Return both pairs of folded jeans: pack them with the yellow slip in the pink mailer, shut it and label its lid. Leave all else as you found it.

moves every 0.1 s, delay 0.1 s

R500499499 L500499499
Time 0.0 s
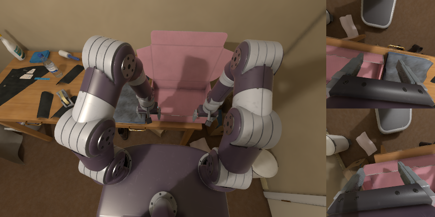C561 R556679327500600499400500506094e552554310 L477670329500600500400500506094e468548304 E503560

B500495500
B500482499
B500466498
L505499499 B499456497
B499455497
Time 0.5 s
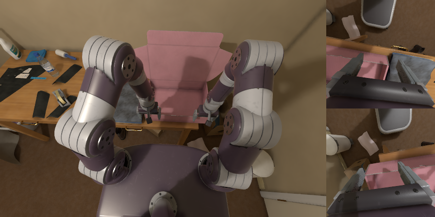C561 R558679327501600499400501506094e553554310 L479670329501600500400501506094e468548303 E503560

B499462497
B500477498
hold
hold
hold
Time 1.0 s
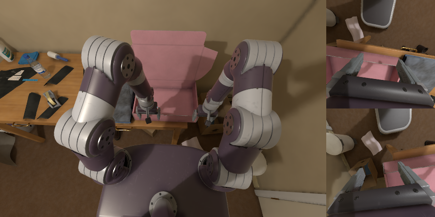C561 R555679327500600499400500506094e551554310 L476670329500600500400500506094e466548304 E503560

hold
hold
R502500499
hold
hold
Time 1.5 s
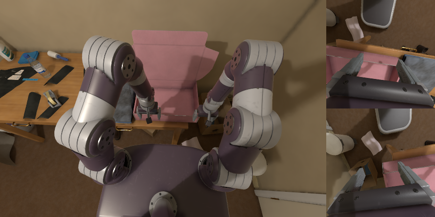C561 R556679327500600499400500506094e552554310 L477670329500600500400500506094e467548304 E503560

E502499
E516488
E536473
E549462
E543467
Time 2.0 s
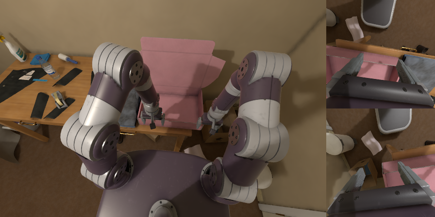C557 R564680321500600499401500514094e559556304 L486671329500600500401500514094e474550305 E507557

hold
hold
hold
hold
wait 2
R508501511504493498460 L492503509502507499500
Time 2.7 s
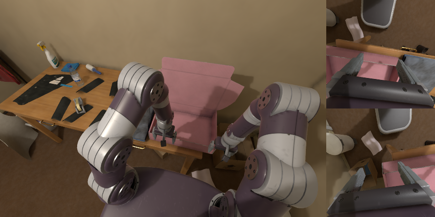C552 R575683310500600499403500526094e568558294 L498674328500600500404500526094e483552305 E514552

R516502522507486497460 L484507518503515498500
R520502527509483495460 L479509522504518499500
R521501526509483494460 L477509522505518500500
R521500525509484494460 L476508520505518500500
R522500524508484493485 L475507519505518500500
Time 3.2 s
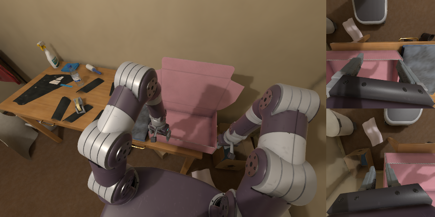C552 R583684320505599511400505504015e571560295 L491677336502600505412500548094e479555311 E514552

R524500523508484492500 L473508518506518501500
R525499523507484491500 L472508518506518502500
R525498522507484490500e508508501 L470508517506517503500
R525498521507484489500e509507503 L469508516506517503500
R526498520506484488500e511508505 L468507514505518504500
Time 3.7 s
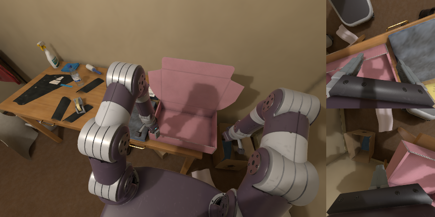C552 R595685333513596526405519477000e575565296 L478682346503599513432492573094e471559318 E514552

R525499518505485488500e510509504 L467506514505518504500
R525498517505486488500e509510502 L466505512505517505500e486505500
R525497517505486487500 L466505511505517506500
R522498519506485488500 L465506510505517507500
R518498520506484489500 L464506508505517507500
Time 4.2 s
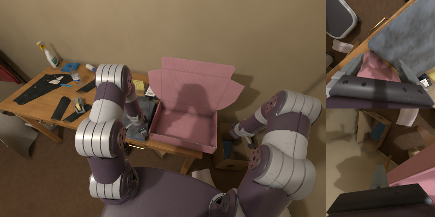C552 R609683343524589539421541455000e581568297 L462685353501598521459481589094e460562321 E514552

R514498520507484491500 L465507506505517507500
R510498520508483492500 L467507505505517506500
R507498520508483492500 L471507503504517504500
R505499519507483493500 L475506502504517503500
R503500517507483494500 L479506500505517502500
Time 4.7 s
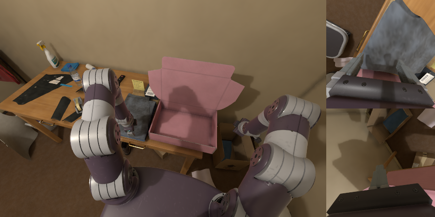C552 R617683353524579556445559440000e586574298 L445689357500596529491471595094e448567322 E514552

R501500515507483494500 L482506499505518501500
R498501514507482494500 L485506497505518501500
R496502512507482495500 L488506495505516500500
R495502510507482496500 L493503496503510499500
R493503508507482496500
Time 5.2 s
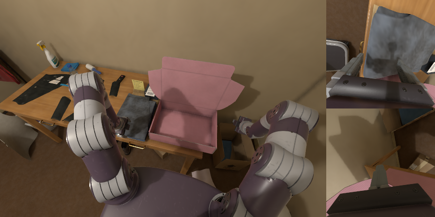C552 R617684362512570570473571434000e592581298 L437693356509593536522463590094e436571323 E514552

R491505504507481496500
R489506502506481497500
R488507499506481497500
R487508497506481498500
R486509494505481498500
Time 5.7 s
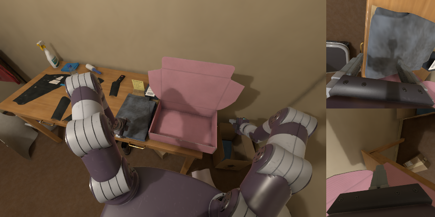C552 R613687365491562578500579438000e597589298 L436693356510593536524462589094e435571323 E514552

R486509491504481499500
R485511487504481499500
R484512484503481499500
R484513481503480500500
R485513478502480501500
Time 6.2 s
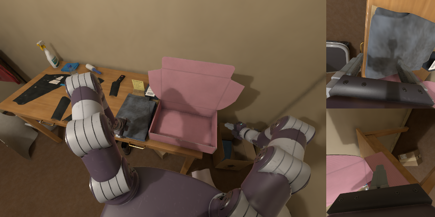C552 R605693360466557575523582448000e603598296 L436693356510593536524462589094e435571323 E514552

R485514475502480501500
R486514475501482500500
R491509482500489500500
hold
R500499499500499500500
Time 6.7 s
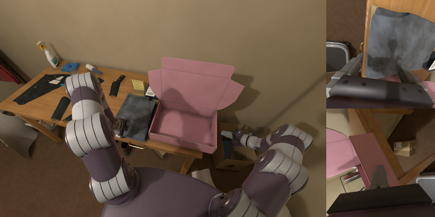C552 R598700349444555562537584459000e607606293 L436693356510593536524462589094e435571323 E514552

R500499500
hold
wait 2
L500499498
R500498499
hold
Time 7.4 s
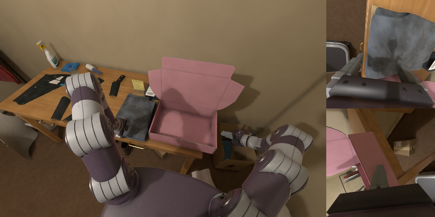C552 R598700349444555562537584460000e607607293 L436693356510593536524462589094e435571323 E514552

hold
R499499499
hold
L494503500500501500500
L485511503
L483518503500501500500
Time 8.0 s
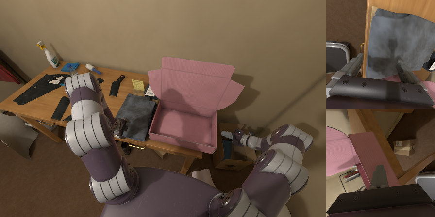C552 R598700349444555562537584460000e607606293 L434694356511593536525463589094e434572323 E514552

L491523501
L497522500
L500519499
L500512499
L500505499
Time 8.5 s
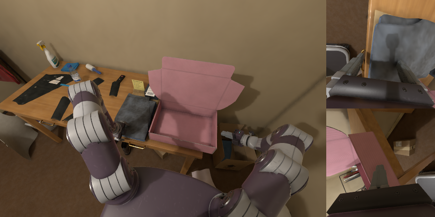C552 R598700349444555562537584460000e607606293 L431705357511593536526463589094e429582327 E514552

hold
hold
L500504498500500500500
L499506497501500500500
L498507493503500499500
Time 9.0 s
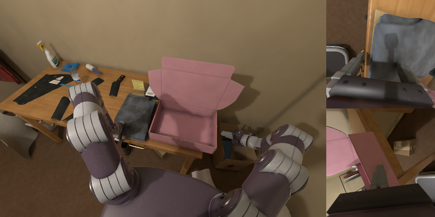C552 R598700349444555562537584460000e607606294 L431706357511592538526460588094e429584327 E514552

L497508489504500498500
L496508484504500498500
L495508479505500498500
L495508478504499498500
L496508478503499499500
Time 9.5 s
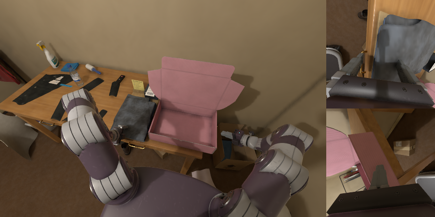C552 R598700349444555562537584460000e607606293 L429707353515585551524447581094e422589322 E514552

L496507479502500499500
L496507479502500499500
L496507478502500499500
L496507478502500499500
L496507478502500499500
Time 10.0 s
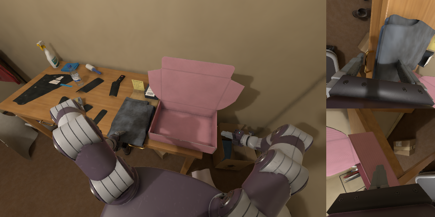C552 R598700349444555562537584460000e607606293 L427708344517578560522437575094e413594315 E514552

L496507479502500499500
L497506483504500498500
L498505490507500497500
L499503498511500497500
L501501504514499496500
